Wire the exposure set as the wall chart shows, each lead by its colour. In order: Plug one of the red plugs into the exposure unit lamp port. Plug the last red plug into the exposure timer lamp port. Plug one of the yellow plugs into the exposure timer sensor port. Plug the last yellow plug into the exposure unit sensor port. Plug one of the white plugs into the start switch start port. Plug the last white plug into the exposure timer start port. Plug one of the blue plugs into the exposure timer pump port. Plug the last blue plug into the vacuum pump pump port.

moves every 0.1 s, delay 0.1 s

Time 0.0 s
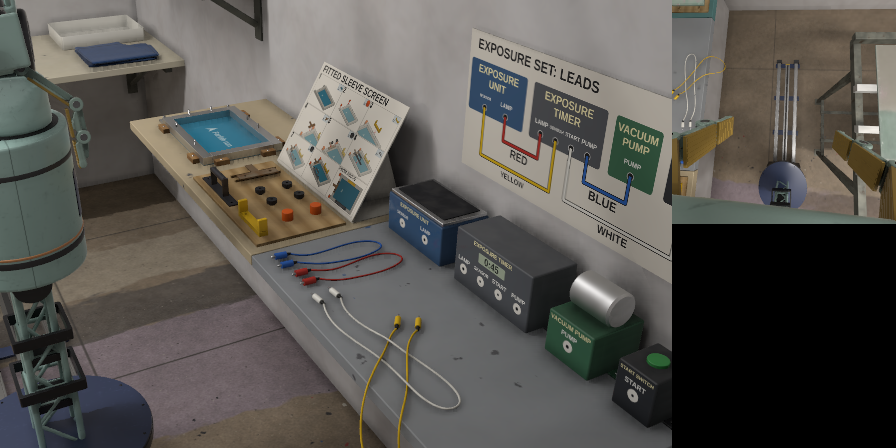C528 R386632526518596479408508461176e344464619

hold
B500497500
B500489500
B500478500
B500467500
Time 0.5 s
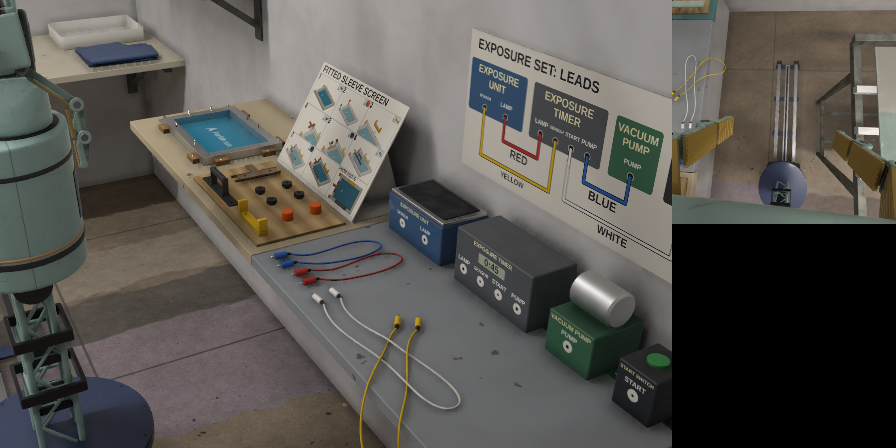C528 R387632524518596478408508461176e344464618

B500458499
B499450499
B499444499
B500439499
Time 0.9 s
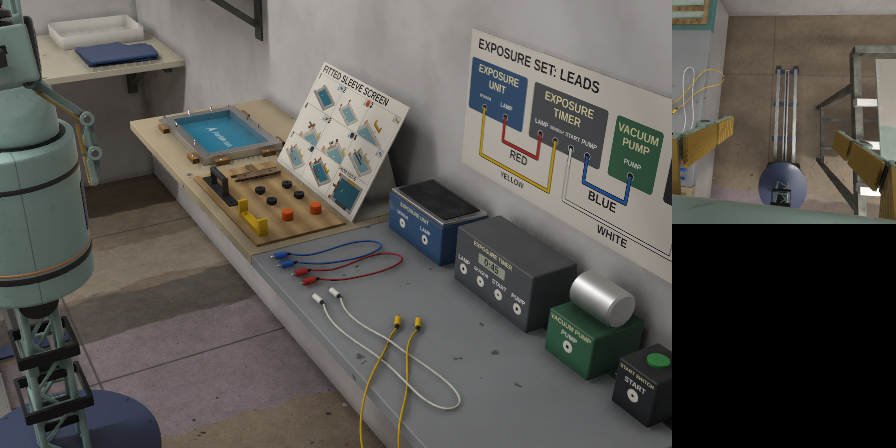C528 R395632507518596478408508461176e352464603

B500436499
B500436500
B500438500
B500442499
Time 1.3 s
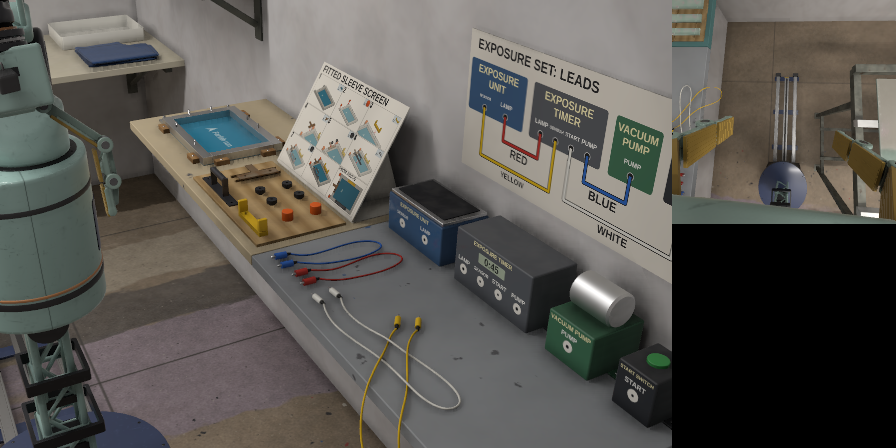C528 R409632483518596479408508461176e365464580

B500448499
B500455499
B500463500
B500473500
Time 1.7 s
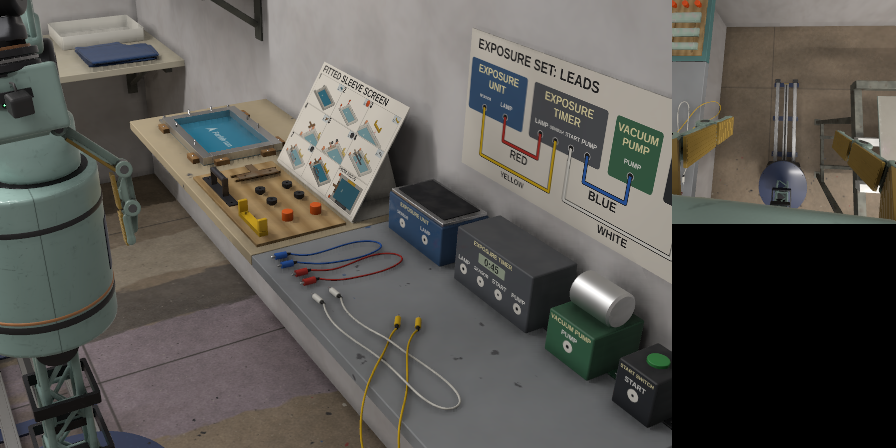C528 R419632464517596479408508461176e376464559

B500484500
hold
hold
hold
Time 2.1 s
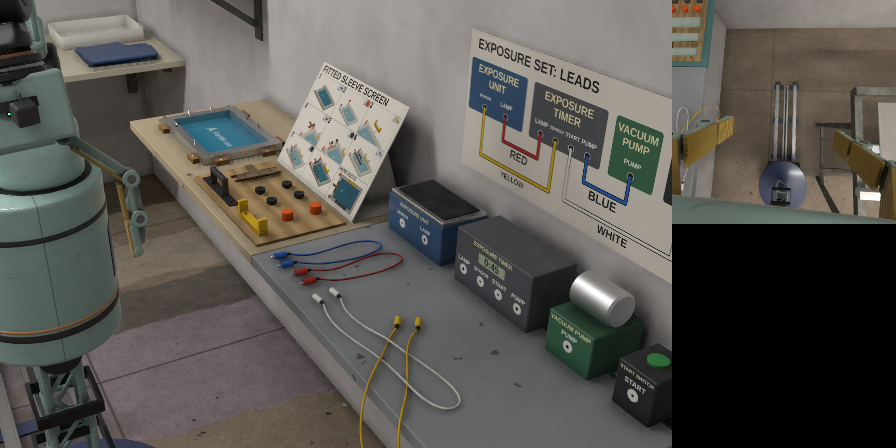C528 R421632459517596479408508461176e380464552

hold
hold
hold
hold
R500502500
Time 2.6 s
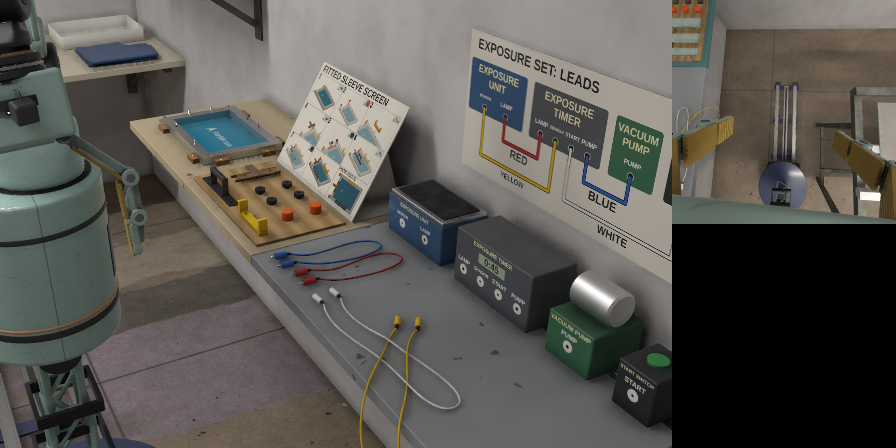C528 R421632459517596479408508461176e380464553

R500505500e500505500
R500510500e500511501
R500515500e500516501
R500518500e500519501
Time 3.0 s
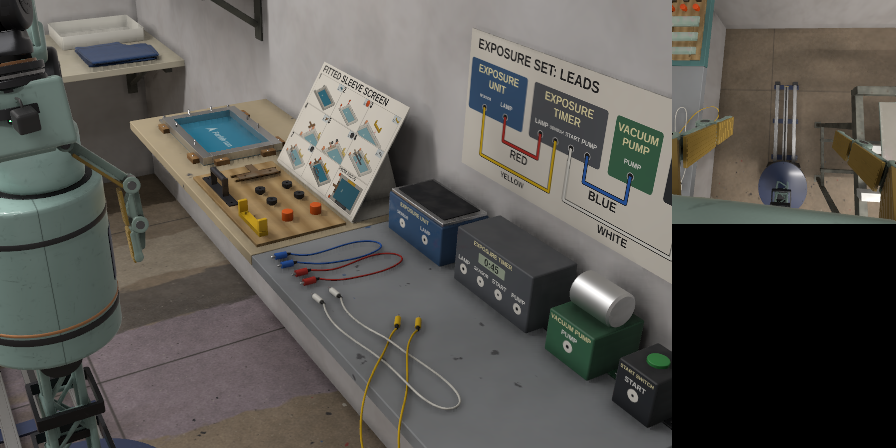C528 R421635459517596479408508461176e380466552

R500522500e500521499
R500527500e501523496
R500526500e501523497
R500524500e500522499
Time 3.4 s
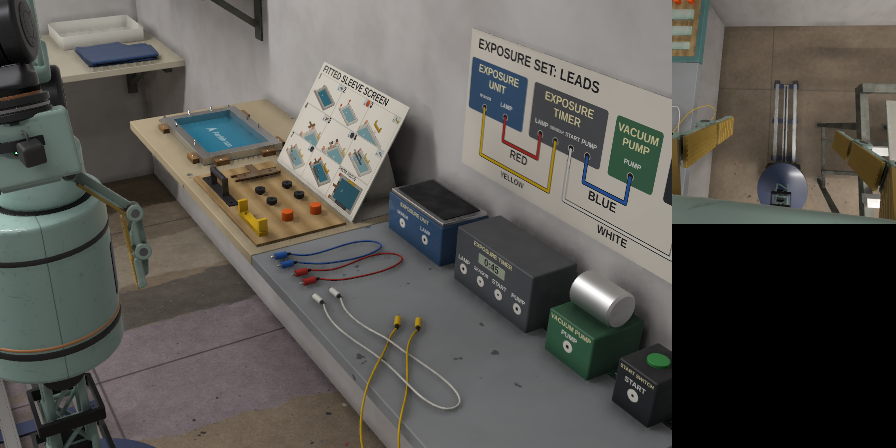C528 R421645459517596479408508461176e380475552

R500521501e500521500
R500521500e500521500
R500520500e500521501
R500520500e500521501
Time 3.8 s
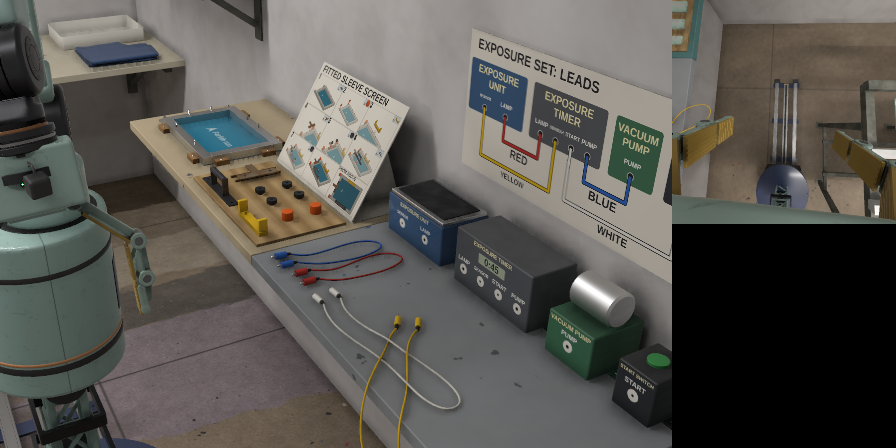C528 R421655459517596479408508461176e380484551

R500520500e500521501
R500522500e500521500
R500520500e500521500
R500521500e500521500
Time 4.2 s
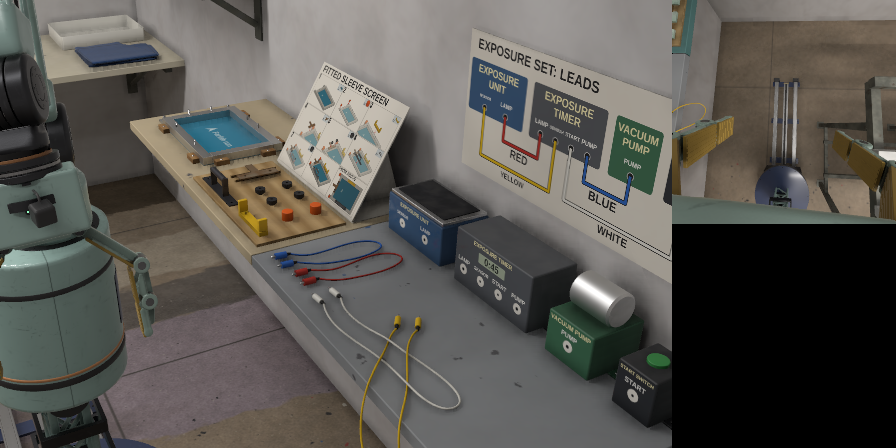C528 R421664459517596479408508461176e380494551

R500520500e500521501
R500521500e500521500
R500521500e500521499
R500520500e500520500
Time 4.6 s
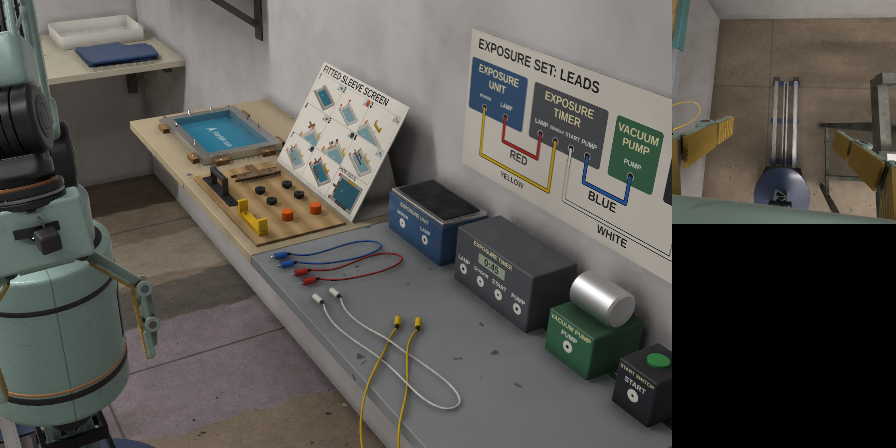C528 R421672459517596479408508461176e380503551

R500520500e500520500
R500520500e500520500
R500520500e500520501
R500520500e500521501
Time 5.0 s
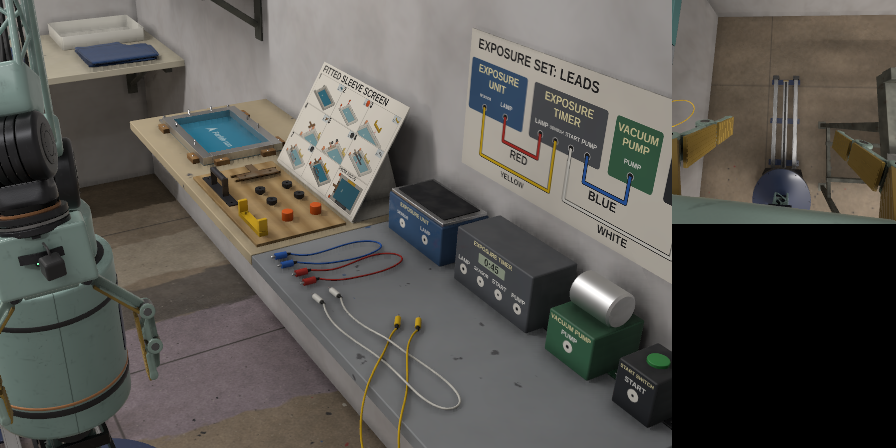C528 R421681459517596479408508461176e380511551

R500520500e500521501
R500521500e500521500
R500521500e500521500
R500519500e499520502
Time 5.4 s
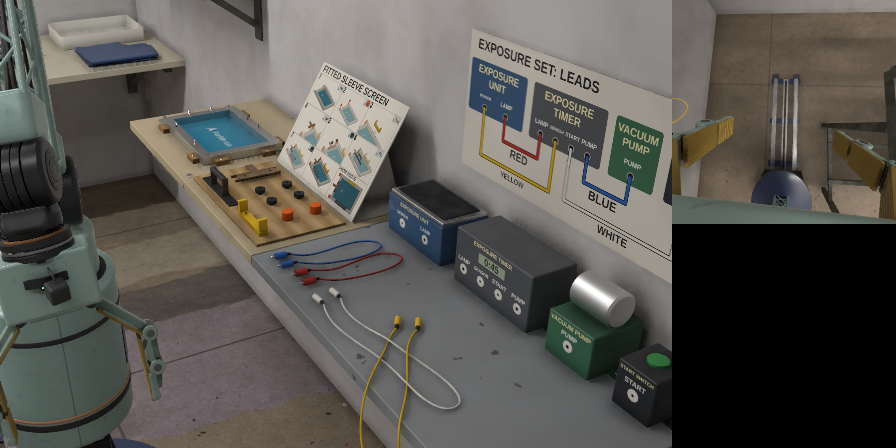C528 R421690459517596479408508461176e380520551

R500514500e498519505
R500508500e499512504
R500504500e500505501
hold
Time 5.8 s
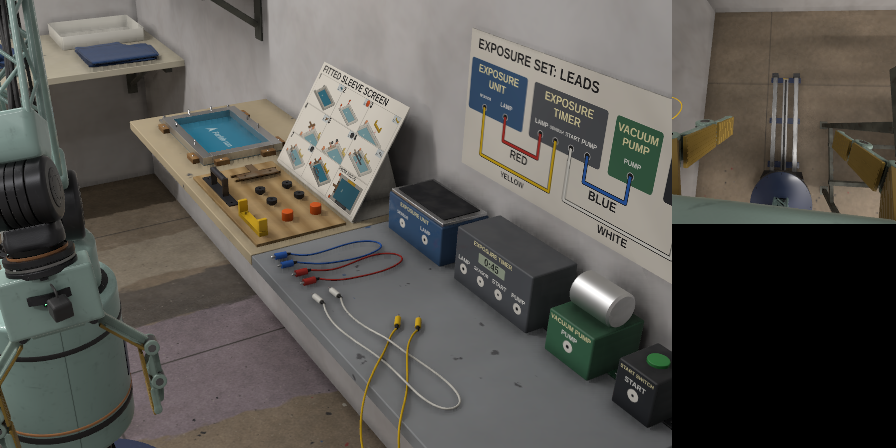C528 R421695459517596479408508461176e380528553

hold
R508501505500494501460
R516502509500488502460
R524502514500483503460
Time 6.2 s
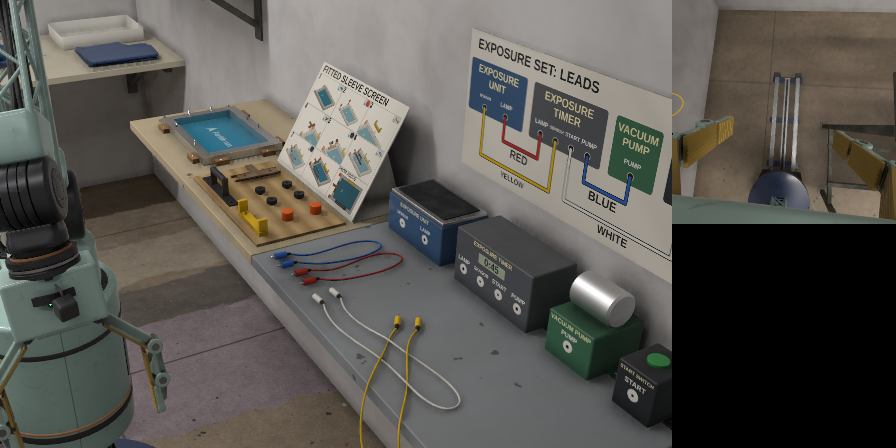C528 R424695460518596480411507456173e380528553

R529502518500479504460
R539502526500471505460
R546503533501465505460
R548503538501462505460
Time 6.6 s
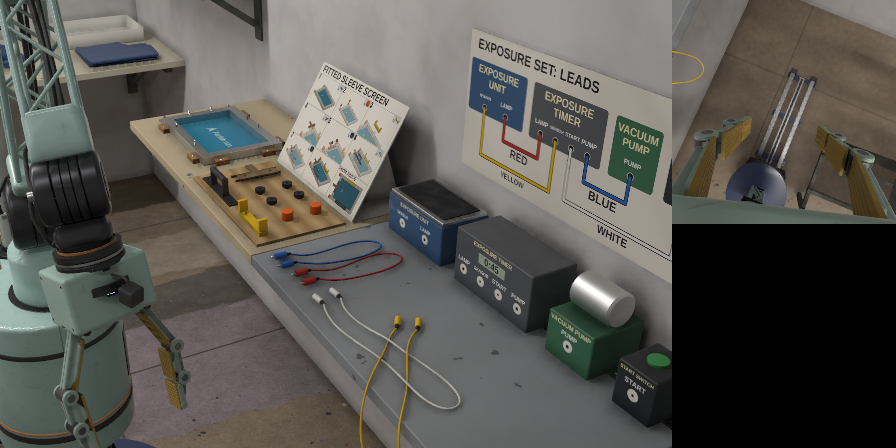C528 R438696469516598485432500427117e386528554

R546503541501460505460
R545502544501459504460
R543502544502459503460
R540501546503460503460
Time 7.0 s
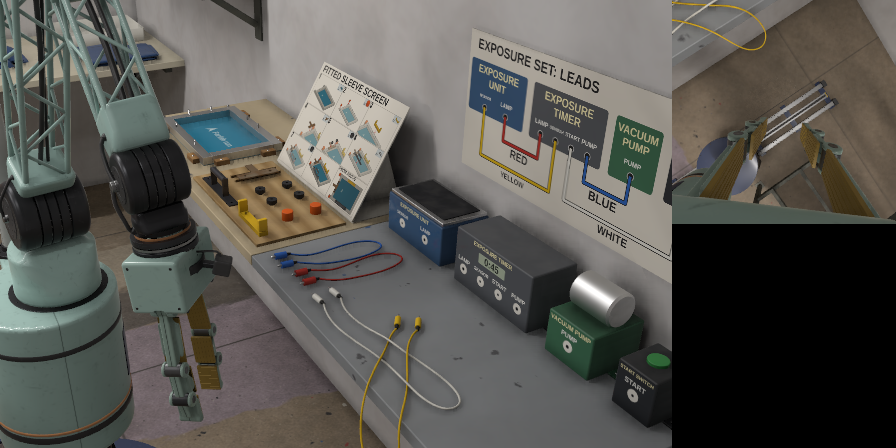C528 R457697486512599494484496401059e396529557

R537501547503460503473
R534501549503459503500
R532501549503459502500
R529501550504459502500
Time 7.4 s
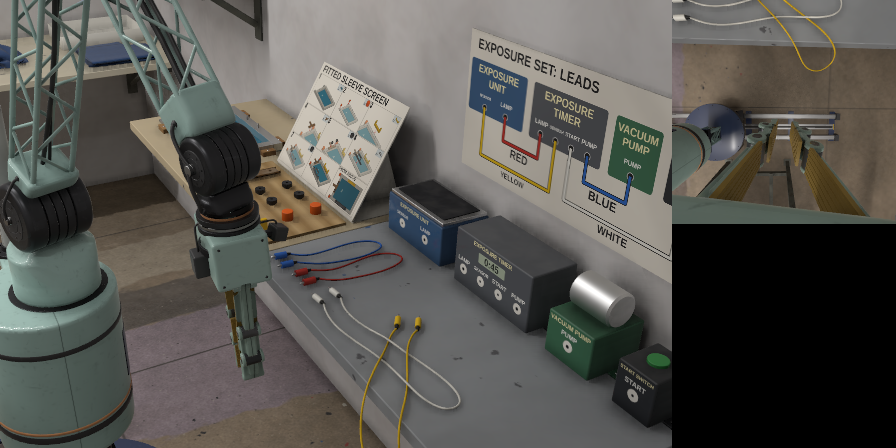C528 R473697506506600501543498410025e405530562

R526500551504460503500
R525499551504460503500
R523499551505460503500
R520499551506459503500
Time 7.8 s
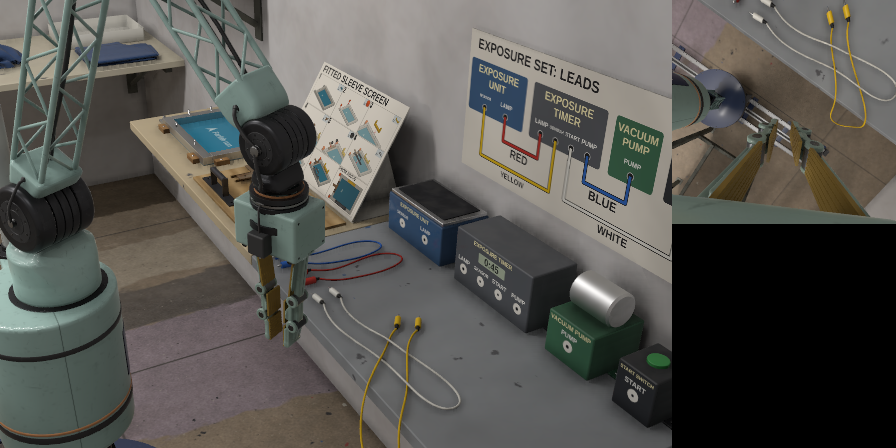C528 R485697527498600504587504450025e413531568

R517499552506459503500
R514498553506460503500
R513498553506460503500
R511498551506460503500
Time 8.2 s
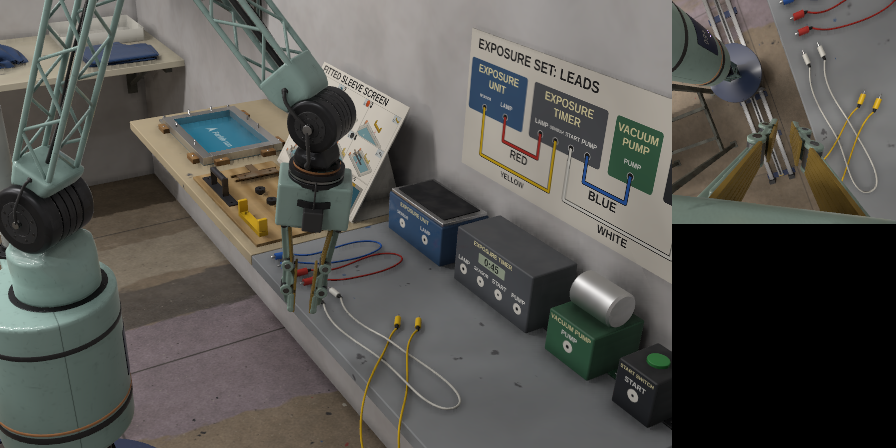C528 R492696550489599505599511509025e421532577

R508498551507460504500
R506497551507461505500
R505496551507461505500
R502496551507461505500
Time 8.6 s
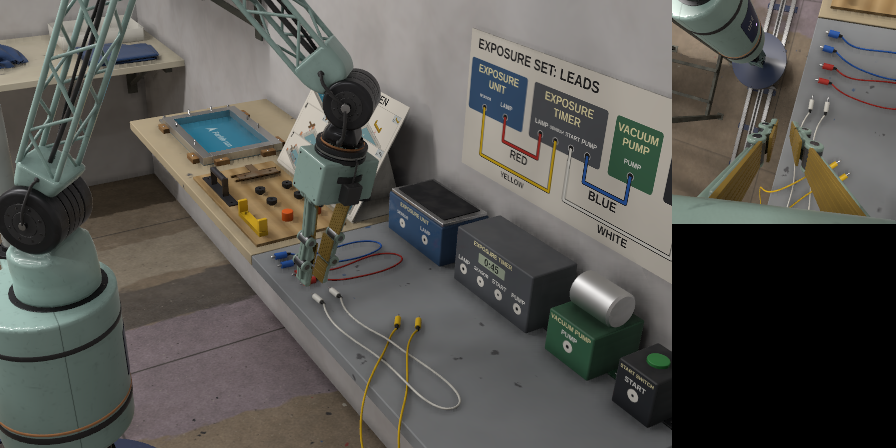C528 R496695571479598502576515564025e427533587

R500497550508460506500
R498499550508460507500
R497500549508461508500
R496502548508462508500
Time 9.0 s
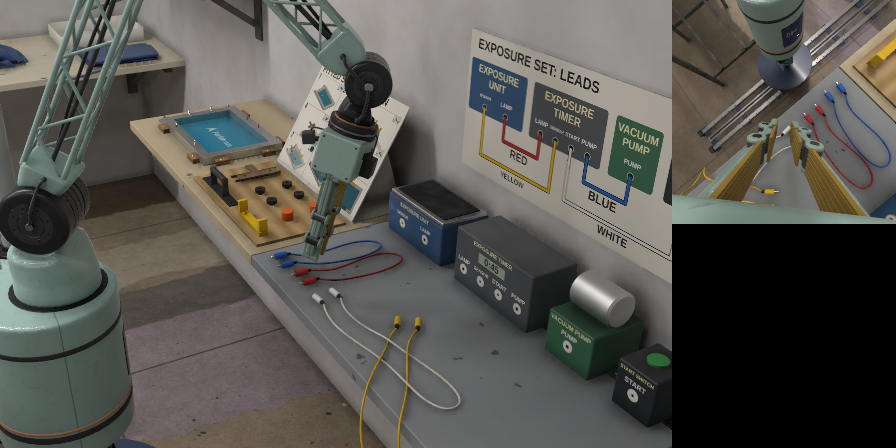C528 R496694592471596494525513596025e431534598

R495505544508465508500
R493509539507469507500
R494513533506474506500
R494517524505481505500
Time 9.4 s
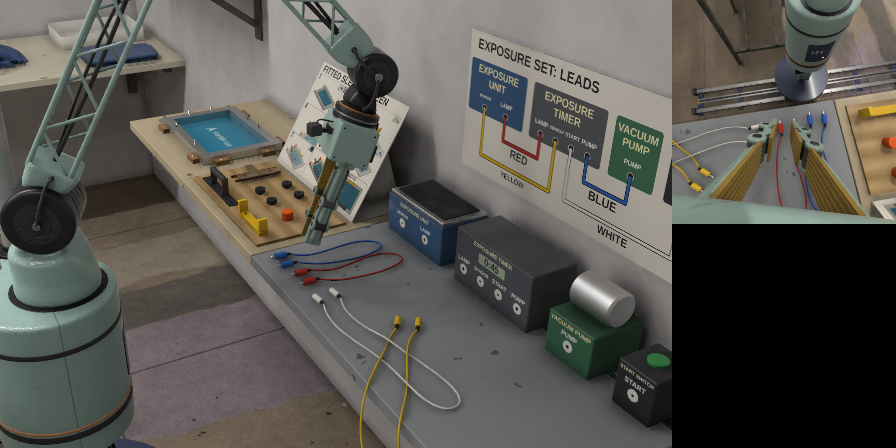C528 R494697610466593486474506596025e436537610

R496521516504488504500
R497518507503494502500
R499512503
R499505500
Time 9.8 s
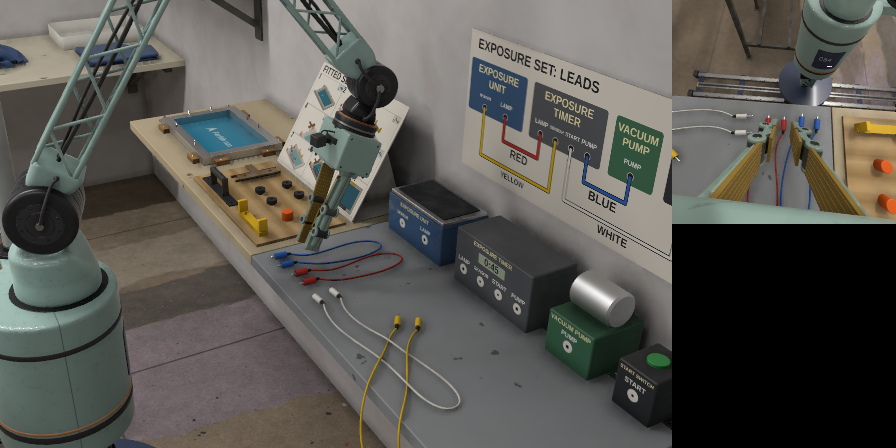C528 R492704616464592483458501591025e442541617

hold
hold
hold
R499506499500499500500
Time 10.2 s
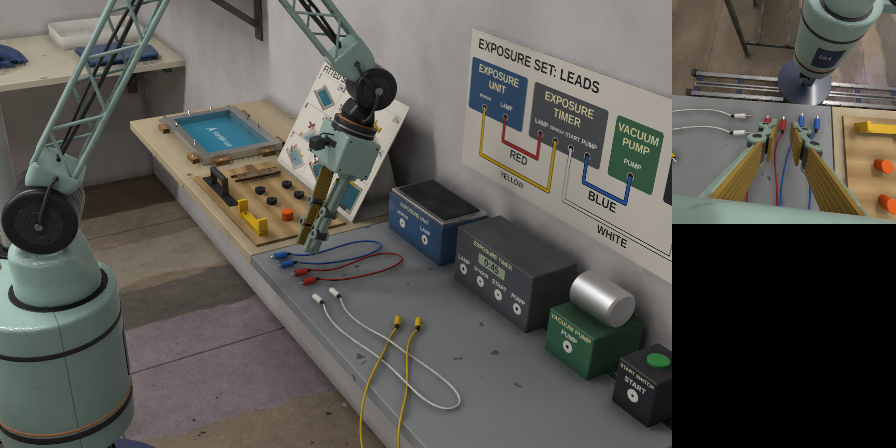C528 R492705616464592484458500591025e443541616

R498512499
R497521499500498500500
R496525498
R497524499
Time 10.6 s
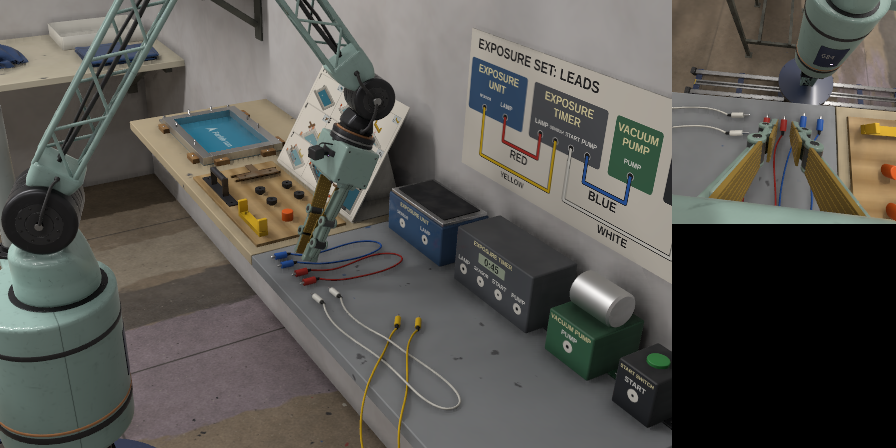C528 R491711616464592483456500590025e446543617

R499519499
R499513500
R500508500
hold
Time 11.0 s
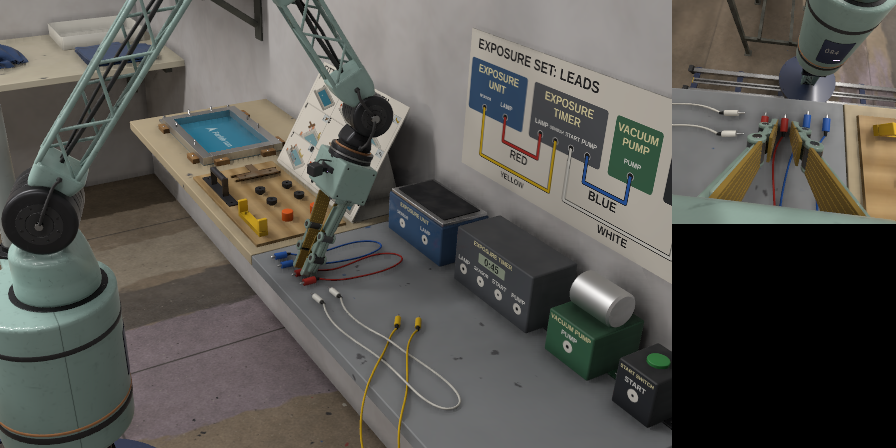C528 R491719615464592483456500590025e451546618

R500502500501499499500
hold
hold
R500502500500500500490
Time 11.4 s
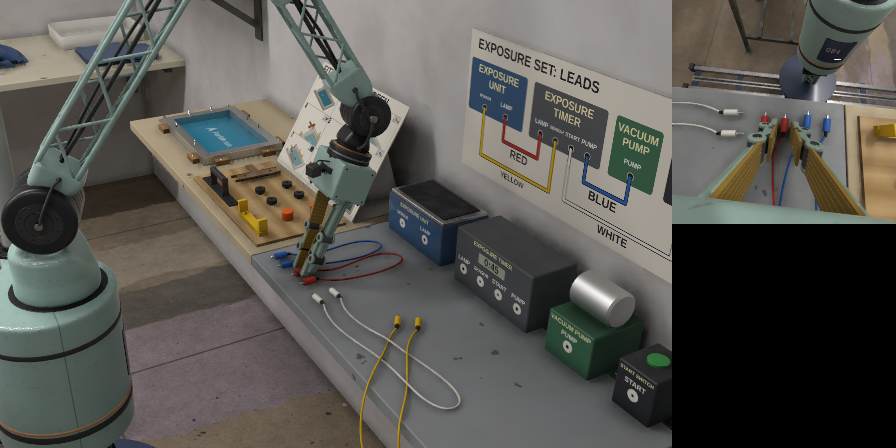C528 R490719615465592483456500590025e451546618

R500502500500500500490
R500502500500500500490
R500501500500500500492
R500501500500500500492
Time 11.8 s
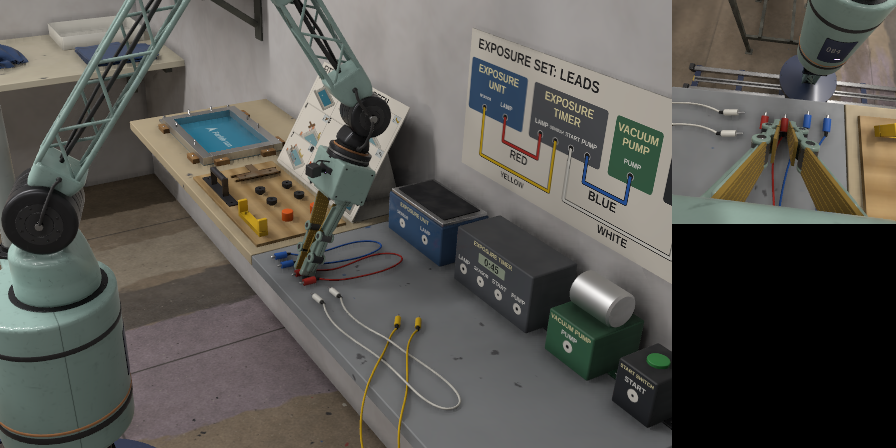C528 R490719615466592483456500590014e451546618

R500501500500500500493
R500500500
R500495500
R500488500
R501480500500502500500
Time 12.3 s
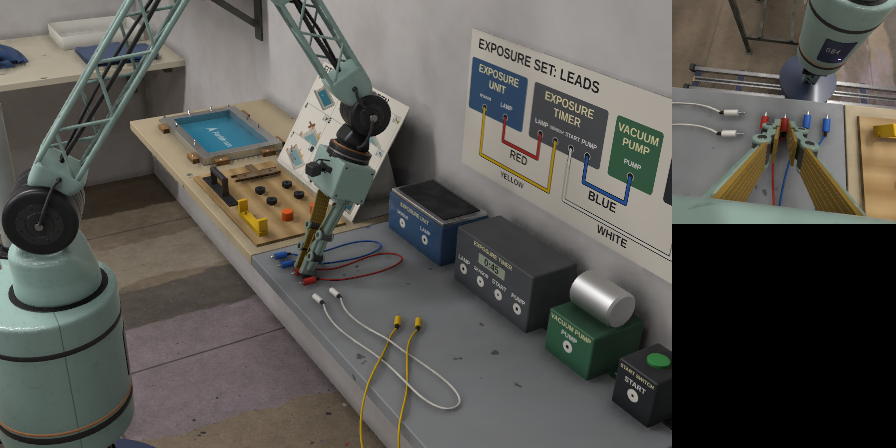C528 R490718615466592483456500590014e450546618

R503475500500505501500
R508475501500512501500
R512479502500520501500
R517483502500528502500
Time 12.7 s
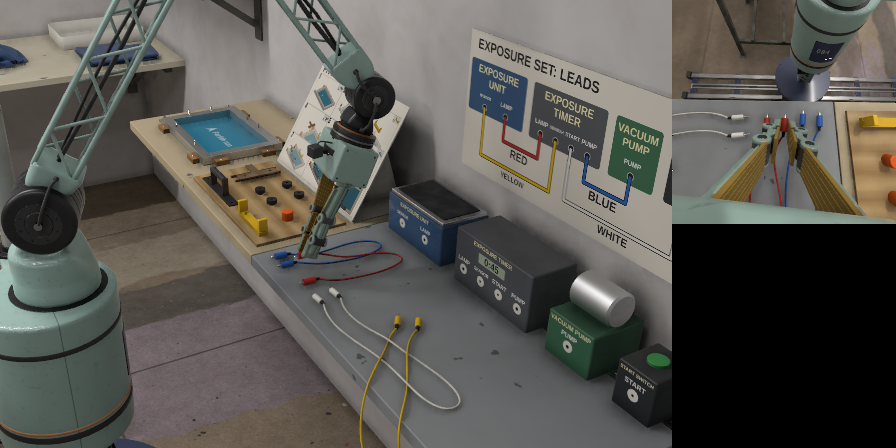C528 R493708616465593487467501594014e445542615

R521488502501535501500
R523492503501539501500
R523495503501540500500
R523499503501540500500
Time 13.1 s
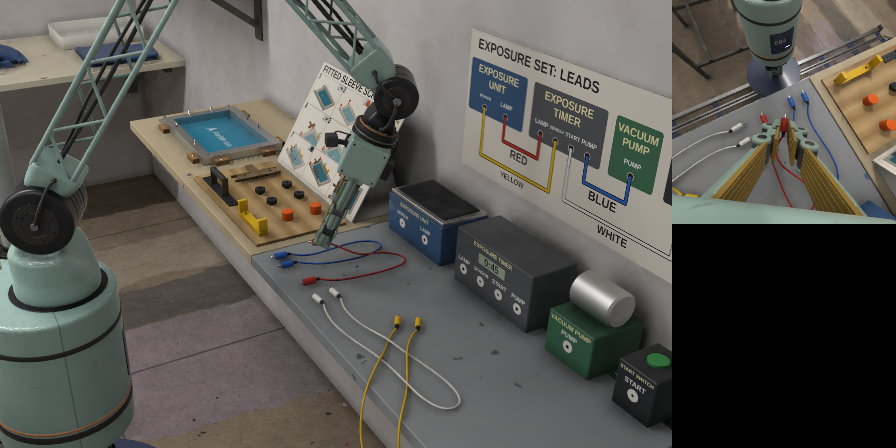C528 R501703617461592506518501598014e448543608

R522500503501540499500
R522500504501540499500
R521499504501540498500
R521500504501541498500
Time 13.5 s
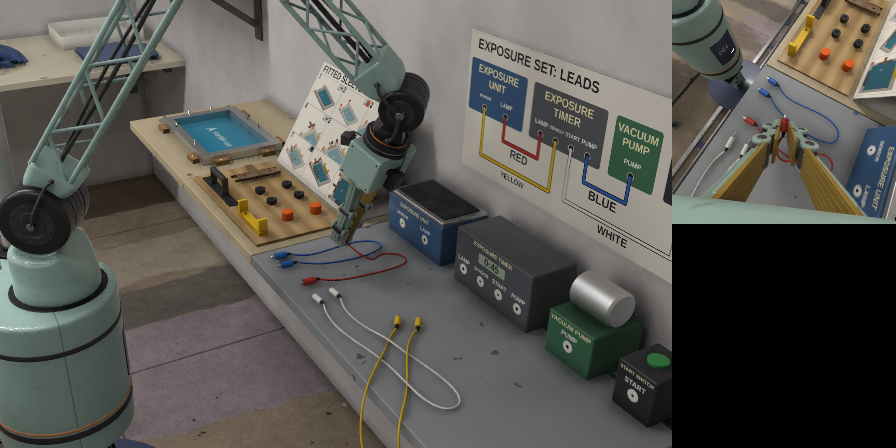C528 R511702618471592526569502572014e450544600

R521500504501541498500
R521500504500541498500
R520500505500540499500
R520500506500540499500
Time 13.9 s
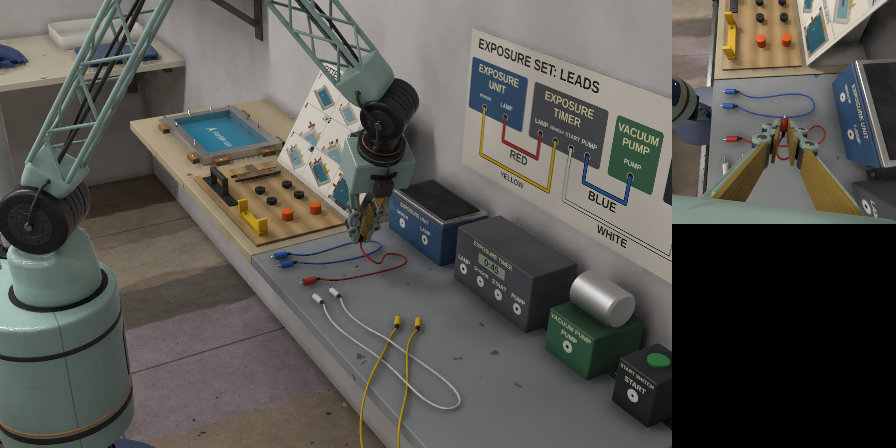C528 R520702620490592538598501522014e445542595

R521500506500540498500
R520500507499540498500
R520500507499541498500
R521502508499539499500
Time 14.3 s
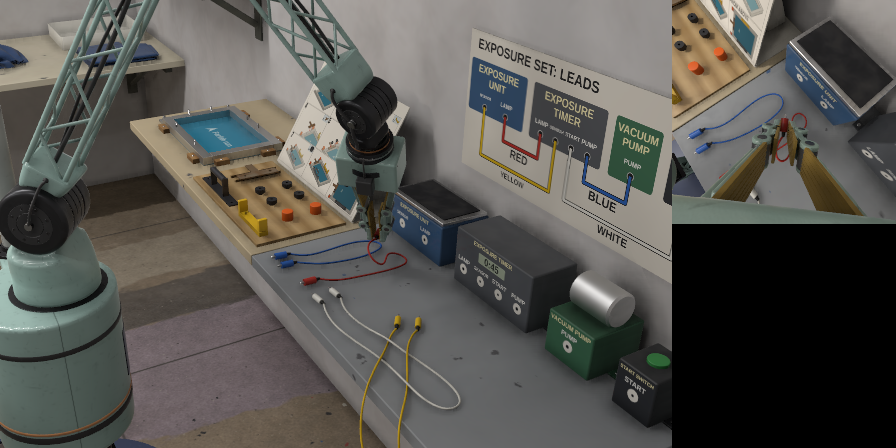C528 R528703623513592537593501464014e439538597

R520502508499537499500
R518503508499532499500
R516505507499527498500
R515508507499521498500
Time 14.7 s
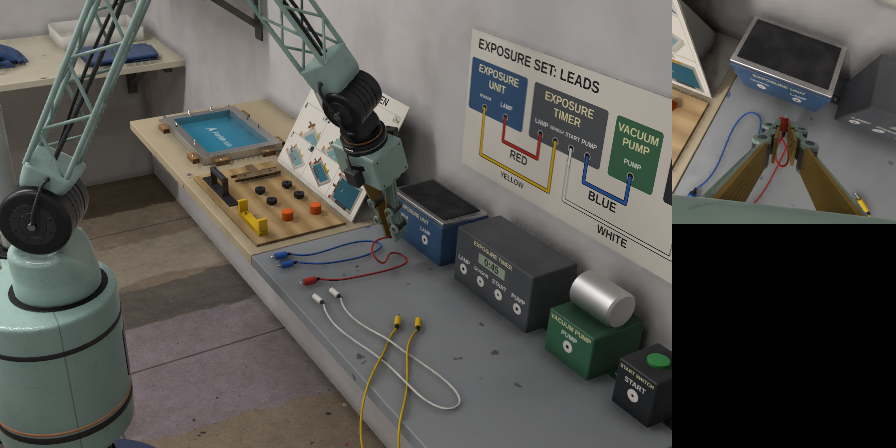C528 R536704626529592525564501423014e436536603

R513510507500516499500
R511513506500509499500
R510514506
R509511505
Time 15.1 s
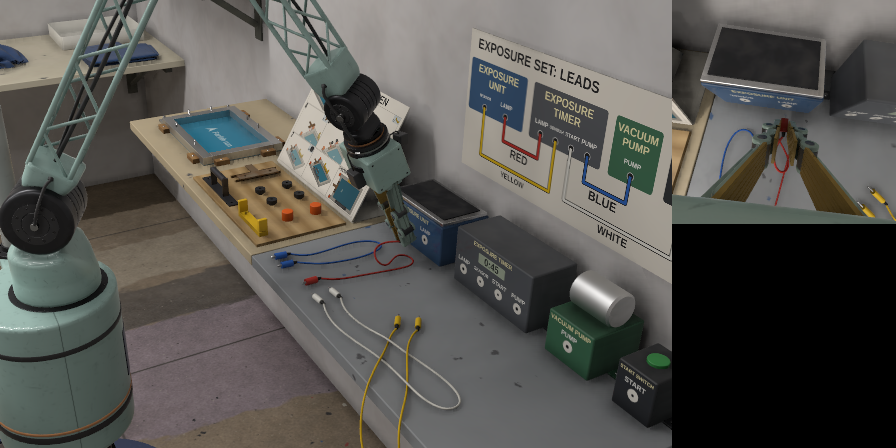C528 R542709629534592519548500412014e439538607

R508505504500500500500
hold
hold
R500500500
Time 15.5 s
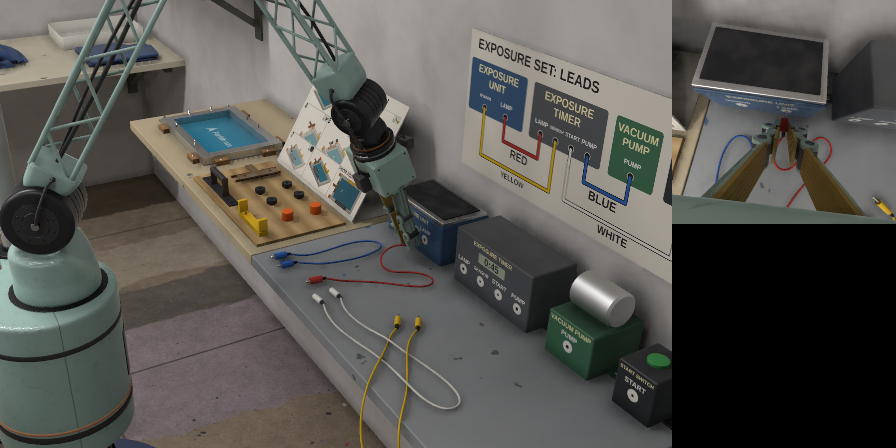C528 R544711630534592519548500412014e443540609

hold
hold
hold
R502500501
R503499501
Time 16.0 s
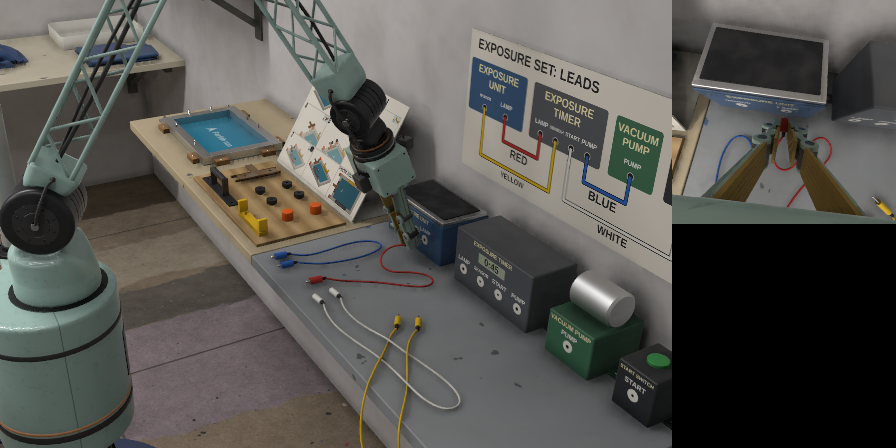C528 R544711630534592519548500412014e443540609

R504500501
R504500502
R505500503
R505500503
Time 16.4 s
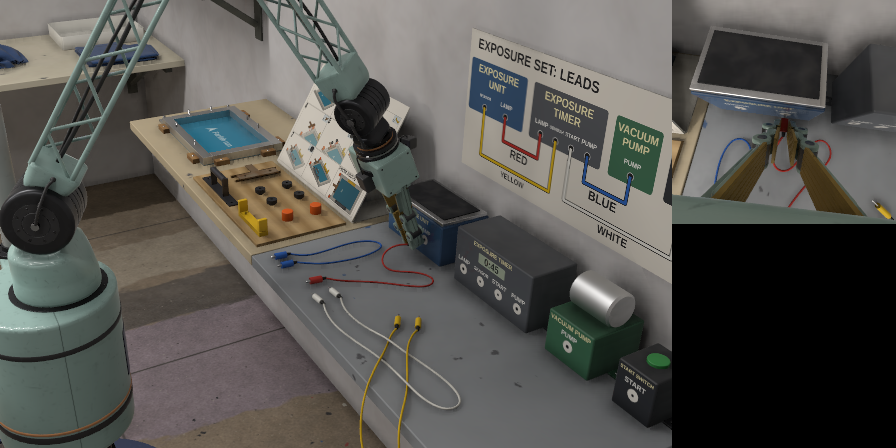C528 R546711631534592519548500412014e444541609

R504500503
hold
hold
R505499503
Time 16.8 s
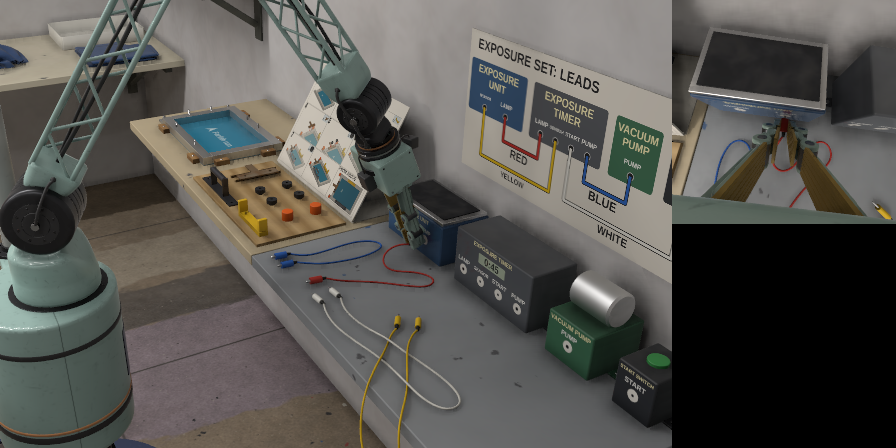C528 R547711631533592518548500412014e445541609

R507499504
R508499504
R508499504
hold
